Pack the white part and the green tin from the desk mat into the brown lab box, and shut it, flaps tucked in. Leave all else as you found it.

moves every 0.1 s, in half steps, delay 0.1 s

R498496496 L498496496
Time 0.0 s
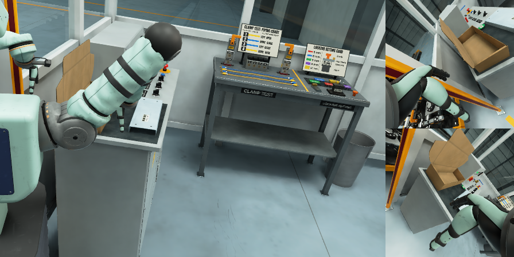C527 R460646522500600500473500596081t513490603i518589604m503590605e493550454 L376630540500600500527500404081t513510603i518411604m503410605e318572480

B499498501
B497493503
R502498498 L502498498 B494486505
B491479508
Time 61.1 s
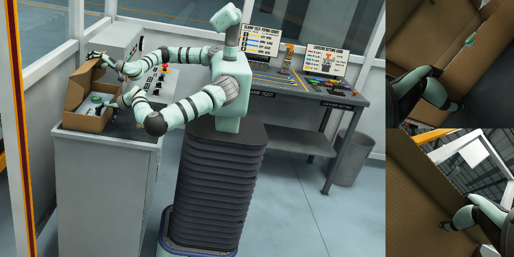C527 R402637639413549501451413501030t514527606i517566607m503575606e480632707 L428684601473596504595527485052t513493605i517428605m504429605e492644527

R518470500500500466500t499477499i501512497m500503500
R520468500498500466500i501511498
R522464500498500466500i500505499
R522462500500500466500i500500501e495458494
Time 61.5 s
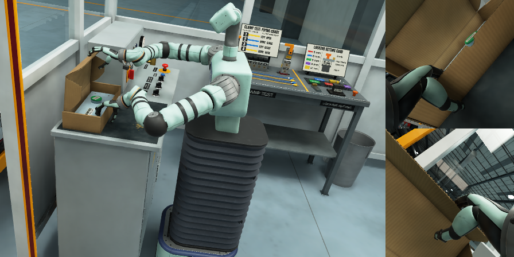C527 R406631639429571501429429502060t512504605i518578604m503575605e479625709 L428684601473596504595527485052t513493605i517428605m504429605e492644527

R516462500500500466500m500501500e495454491
R512462501500502464500 Lm499502501
R506462501500500464500
R498462500498500466500 Lm500501501
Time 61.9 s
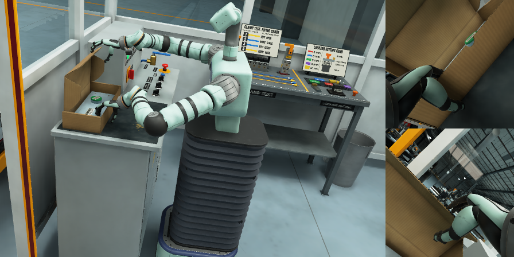C527 R410624639451587501413451502061t512503605i518577605m503576605e478616707 L428684601473596504595527485052t513493605i517428605m503428605e492644527

R490464499498500466500
R482470500500500466500
R474478501500500468500
R472484501499500472500 Lm500501501
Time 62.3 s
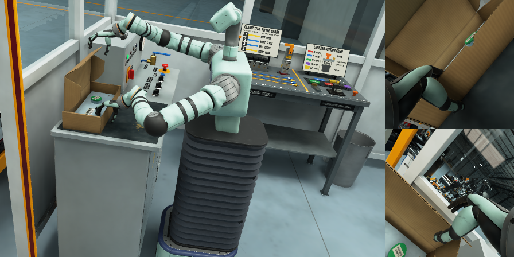C527 R408617639475597501403475502061t512502605i518577605m503577605e477607700 L428684601473596504595527485052t513493605i517428605m503428605e492644527

R478488500500500480500 Lm500501502
R486492502501500488500
R494496501499500494500
hold
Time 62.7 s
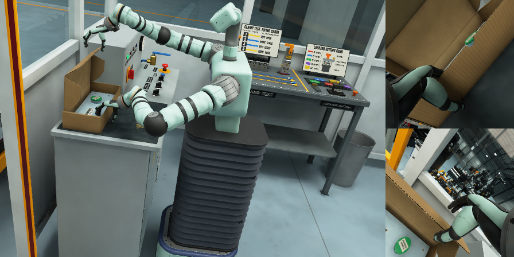C527 R404615639490599500401490502061t512502605i518577605m503577605e477602692 L429683601473596504595528485052t513493605i517428605m504428606e492644527

hold
Lm500500501
hold
R496500502
R488502501
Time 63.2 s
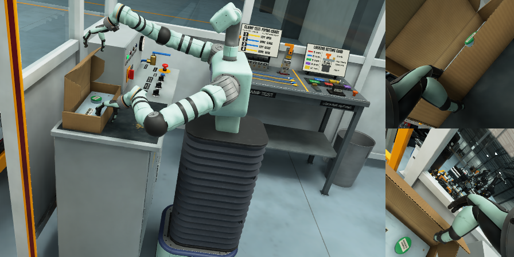C527 R404616639490599500401490502061t512502605i518577605m503577605e477602691 L429683601473596504595528485052t513493605i517428605m504428606e492644527

R476506501500500498500
R464510500500500496500
R466514500500500496500
R478516500 Lm499500500
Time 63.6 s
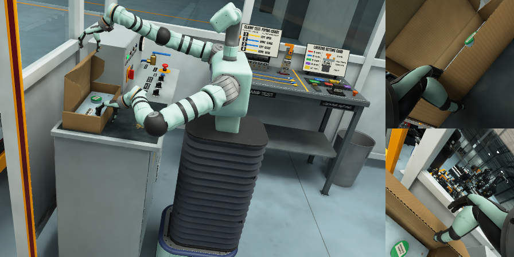C527 R398618639492600500400492502061t512502605i518577605m503577605e476602686 L429683601473596504595528485052t513493605i517428605m504428606e492644527

R496518500500500498500
R516522502
R530524503500500498500
R534524502500500496500 Lm500500501
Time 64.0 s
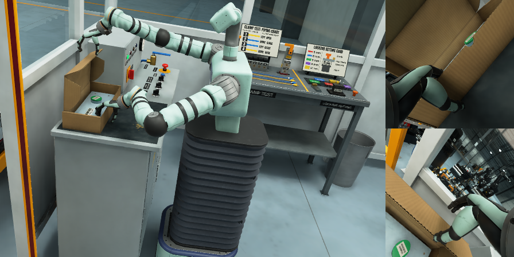C527 R398622639494600500400494502062t513502604i518577605m503577605e476604685 L429684601473596504595527485053t513493605i517428605m503428605e492644527

R532528500499500494500
R530532499501500494500
R526534501501500494500
R522538501499500492500
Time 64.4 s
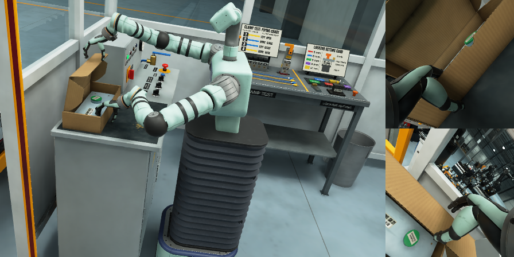C527 R405629639497600500400497502062t513502604i518577605m503577605e476609692 L429684601473596504595527485053t513493605i517428605m503428605e492644527

R522538500499500490500
R520546500499500490500
R510558501501500488500 Lm500502501
R500566502500500486500m500507503
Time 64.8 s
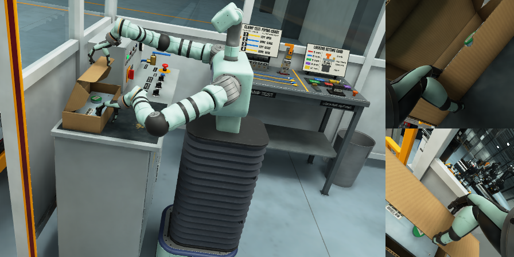C527 R411634639501600500400501502063t513497604i518577605m503567601e476612695 L429684601473596504595527485054t513493605i517428605m503425606e492644527

R490574501500500482500t500509501m500512505
R480570502498500482500t500510501m500513504 Lm501505500
R486548502499500488500t500510501m500504501 Lm501504501
R498538500t500507501i500497500m500496500
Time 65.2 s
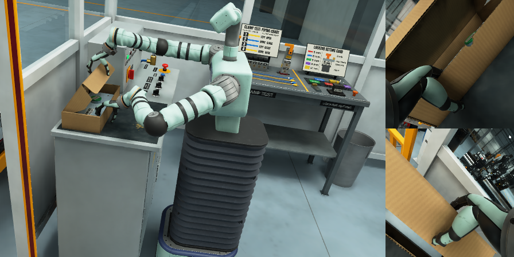C527 R409648639512599500401512502069t513497604i518577605m503579605e476618694 L428684601473596504595527485052t513493605i517428605m504429604e492644527

R502530500t500510501i500493500m500492499
R502522502m500493500 Lm500501501
R500518502500500500500i500494501
Ri500496501m500496501
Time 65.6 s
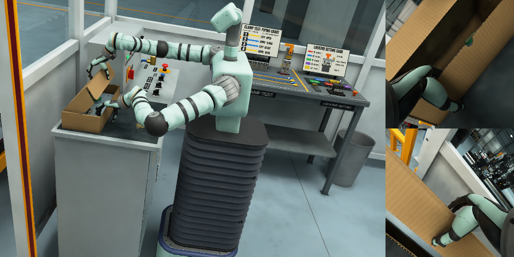C527 R410652639511599500401511502067t512496604i518575605m503576604e476621694 L429684601473596504595528485053t513493605i517428605m504428605e492644527

Lm499502501
Rt501512501
hold
L500500500500500498500
Rt501511501 L502488500500500502500
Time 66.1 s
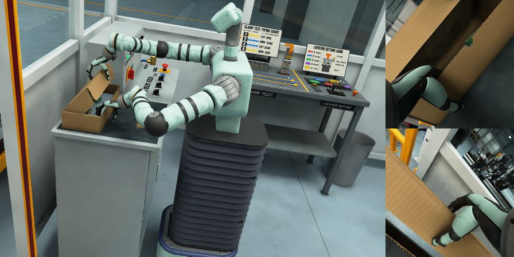C527 R410652639511599500401511502067t512496604i518575605m503576605e476621694 L429684601473596504595528485053t513493605i517428605m503428605e492644527

L512466497501502508500e504484483
L527438491504506514500m500500499e511472469
R502506502500500498500 L542430481504514514500m500499499e523464455
R502508500500500500500 L553438472501522506500
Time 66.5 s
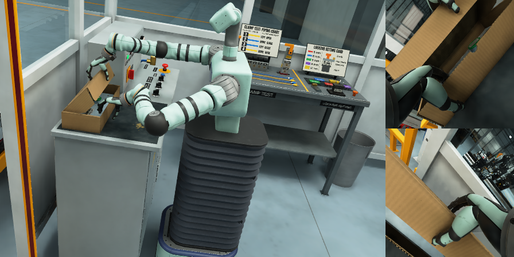C527 R409653639511599500401511502066t512496604i518575605m503576605e476622694 L431676600467594506593534483052t513493605i517428605m503429606e493641523

R502512500500500502500 L556448461500528498500
R502516500499498506500 L553462454497530492500
R504520500499498512500e504512518 L543468453495528489500
R510526501500500518500 L530470458494522487500
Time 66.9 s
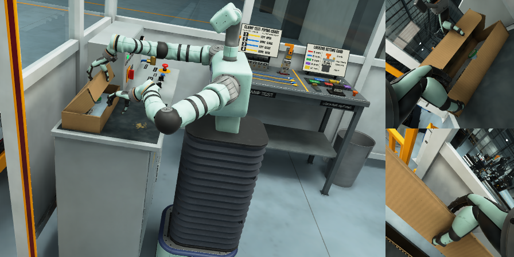C527 R410654639507600500400507501066t512497604i518575605m503575605e476623696 L443665592468594512587535465052t513493605i517428605m503428605e504628509

R514532502501500524500 L516468464494516487500
R516536502499500530500 L508470467494512487500
R516536502500500532500t501509501i500499500m500499500 L503470472495510489500
R514536502500500532500t501507501 L501472476495508491500
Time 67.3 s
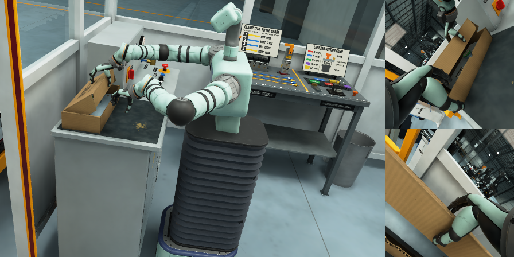C527 R412659638487599500401487501064t512497604i518574606m503575605e478628703 L448659583478597512585525453052t513493605i517428605m503428605e512615502

R512532501499500526500i499500500 L502476480497506492500
R508522501500500518500t502506501i500499500m500499500 L502484486497506494500
R504514500t502508501i500497500m500497500 L501490494498504496500
R502508500500500502500t502510501i500496500
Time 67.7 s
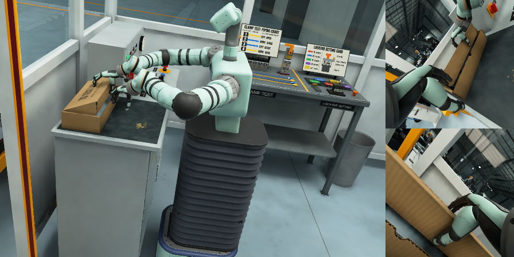C527 R414665638467594500406467501066t512497604i518576605m503576605e481635707 L449654579484598510583519447052t513493605i517428605m503428605e516609501

hold
hold
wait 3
L500500502
hold
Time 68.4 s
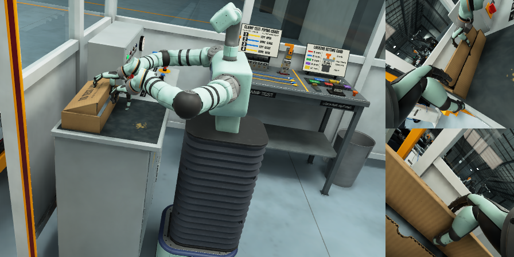C527 R415665638466594501406466501066t512497604i518576605m503577605e481636707 L449654578485598510583518447052t513493605i517428605m503428605e516609501

hold
hold
R500502502499500494500t501505501i500498500m500498500 Lt500507500i500494500m501493500
R502502502499500490500t500499500i500499500m500499500 Lt500512500i500488500m501488500
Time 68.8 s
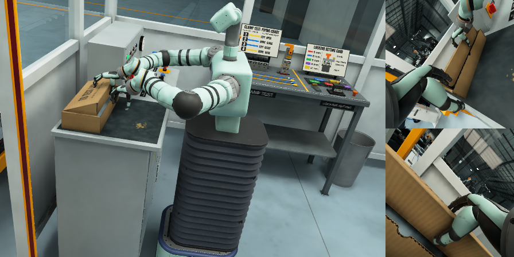C527 R415665638467594501406467500067t512497604i518576605m503577605e481636707 L449654578485598510583518447055t513494605i517427605m503427605e516609501

R502502504499500488500i500501500m500501500 Lt500516498i500485499m500483500
R504502504498500486500t500499500i500501500m500501500
R506504503500500486500i500501500m500501500 L500498502i500494499
R506508503500500486500t500500501i500500501m500500501
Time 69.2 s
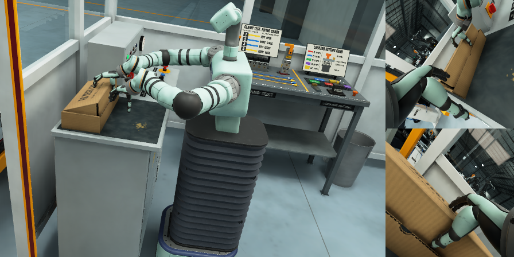C527 R416666639474597500403474500077t512492603i518581604m503582604e481635707 L449654578485598510583518447081t513509603i518411604m503411606e516609501

R506510503499500488500t500497499i500508500m500506501
R508510503499500488500t501496499i500509499m500508501
R508510503501500490500t501497499m500509500
R506512503501500492500t501499500i500503498m500505501
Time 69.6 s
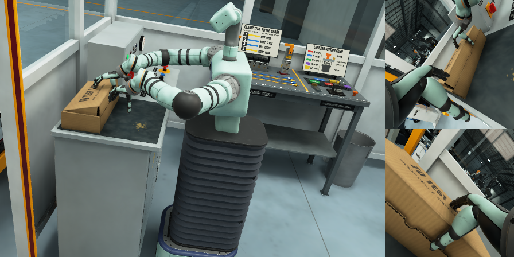C527 R418667639481598500402481500081t512489603i518590604m503591604e481635707 L449654578485598510583518447081t513510603i518410604m503410605e516609501

R506516503499500492500m501501501
R506518501
R504518502i499495502m501496502
R504516502500500496500t500501500m501495502
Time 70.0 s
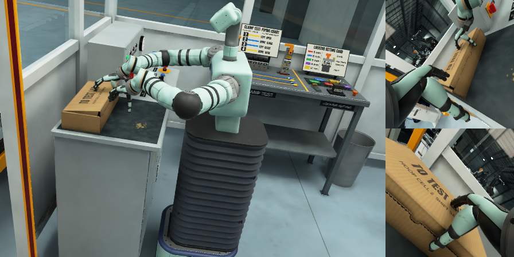C527 R419671639484599500401484500081t513489603i518591603m503595604e481636707 L449654578485598510583518447081t513510603i518410604m503410605e516609501

R504510502i500497502m500494502
R504506502500500496500i500498501m500493501
Ri500499500m500491501
Rm500491501
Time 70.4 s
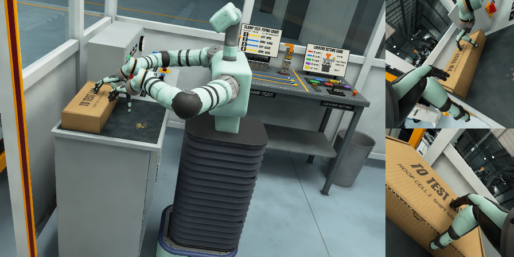C527 R419672639485599500401485501081t513490603i518588604m504595605e481637707 L449654578485598510583518447081t513510603i518410604m503410605e516609501

Rm500490502
Ri500501500
Rm500490502
Rm500490502
Rm500489501
Rm500489501 L502496504
Rm500489502
Rm500490502
Rm500490502
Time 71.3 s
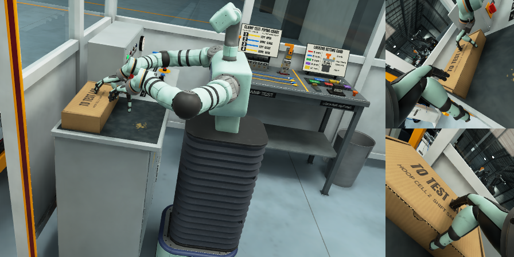C527 R419672639485599500401485501081t513490603i518589604m504590605e481637707 L449654578485598510583518447081t513510603i518410604m503410605e516609501

hold
hold
Rm500490502
hold
Rm500489502
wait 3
R508492501e496490500
R512478503
R519456506500498498500
R528442513500494500500m500505499
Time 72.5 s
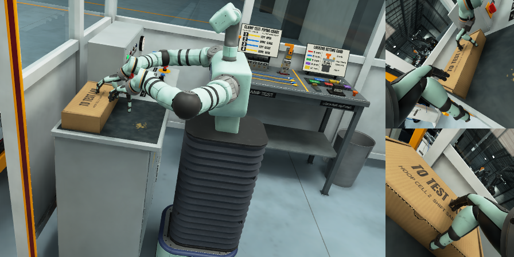C527 R421669639486599500401486500081t513490603i518589604m504580607e481634709 L449654578485598510583518447081t513510603i518410604m503410605e516609501

R538450534500486500500m500509498
R546462555500476500500
R552474569498470500500m500505499
R555480576498466500500
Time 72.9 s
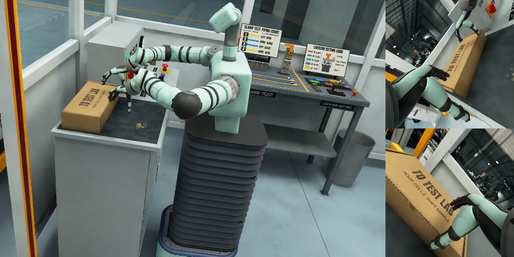C527 R428660646485599498402485490081t513490603i518589604m504587605e484631719 L449654578485598510583518447081t513510603i518410604m503410605e516609501

R557482580500464502500
R555482578500466502500
R552482573500468500500
R550484567500470500500
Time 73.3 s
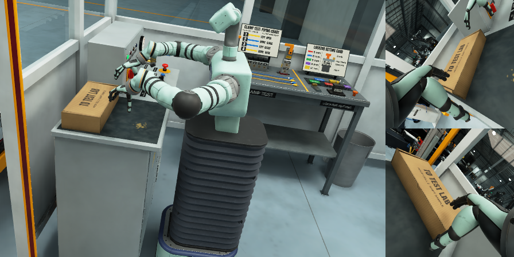C527 R442656664484599493409483462081t513490603i517589604m504589605e504626745 L449654579485598510583518447081t513510603i518410604m503410605e516609501

R538488550500476500500
R522492532500484500500
R510494515
hold
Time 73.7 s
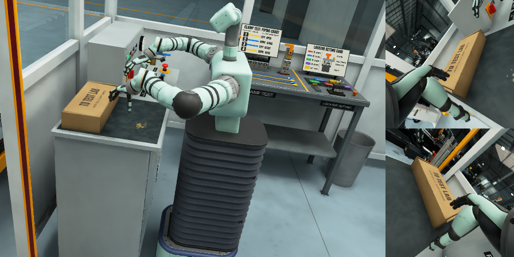C527 R448654673485598491416482449081t513490603i517589604m504589605e514623752 L449654579485598510583518447081t513510603i518410604m503410605e516609501

hold
hold
hold
hold
R504498502
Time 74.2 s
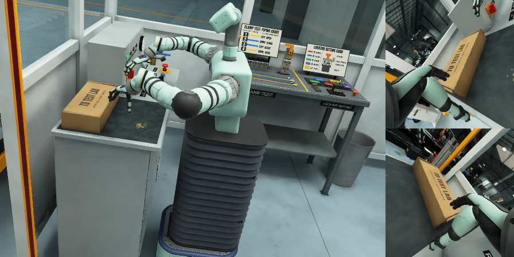C527 R448654674485598491416483448081t513490603i517589604m504589605e515622752 L449654579485598510583518447081t513510603i518410604m503410605e516609501

R504496502
hold
hold
R502498500
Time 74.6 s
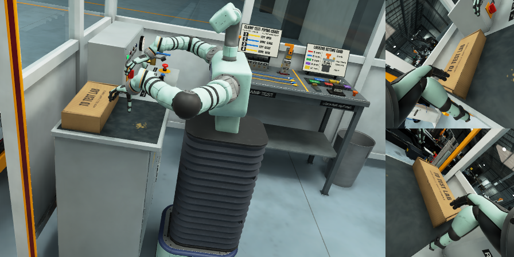C527 R449654674485598491416483448081t513490603i517589604m504589605e515622752 L449654579485598510583518447081t513510603i518410604m503410605e516609501

hold
hold
hold
hold
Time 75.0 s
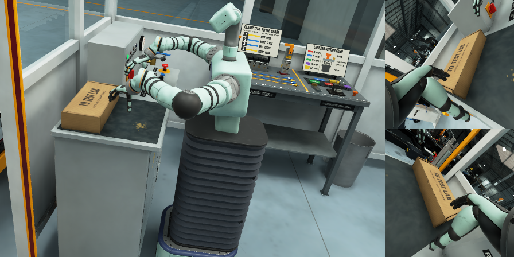C527 R449654674485598491416483448081t513490603i517589604m504589605e515622752 L449654579485598510583518447081t513510603i518410604m503410605e516609501

hold
hold
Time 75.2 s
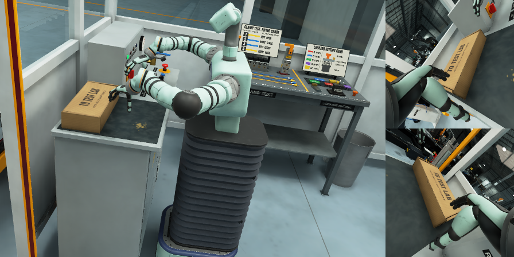C527 R449654674485598491416483448081t513490603i517589604m504589605e515622752 L449654579485598510583518447081t513510603i518410604m503410605e516609501

hold
hold
hold
hold
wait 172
done
